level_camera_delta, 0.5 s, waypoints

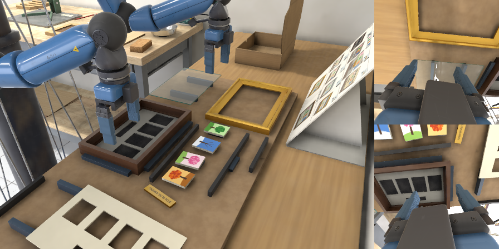R -158 404 614, 0 100 0, -38 0 -92, 94. L 94 404 984, 0 100 0, -55 0 -84, 94. Base. Camera 515, -1 55 84, 100 2 0

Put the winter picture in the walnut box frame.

R615518520500407500479 L531517427500595500479 B500500500
